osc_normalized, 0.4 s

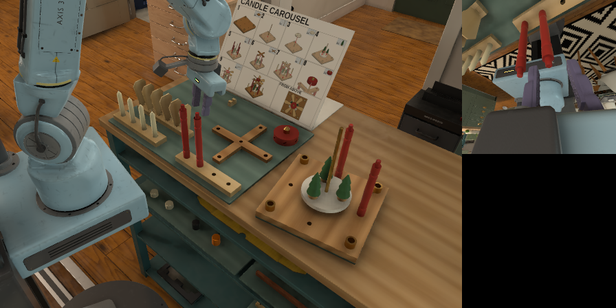R 365 -48 208, -17 1 -99, -6 -100 0, 34. Base. Camera -30 -710 710, 45 61 -65, 81 -59 1

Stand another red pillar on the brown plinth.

[-0.035, -0.002, -0.195, 0.000, 0.000, 0.000, 0.04, 0.000, 0.000, 0.000]
